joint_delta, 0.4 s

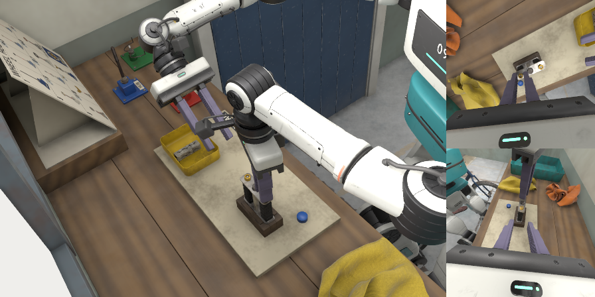R joints 95 30 -101 47 -29 90 -94, 555 -123 154, -25 75 -62, 95 33 0, 36. L joints 98 11 -86 74 -84 98 64, 506 24 134, 0 0 -100, 1 -100 0, 17. Torso joints 302. Camera 635 570 876, -8 -67 -73, -95 27 -14

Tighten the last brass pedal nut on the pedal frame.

L510501485499513490996500
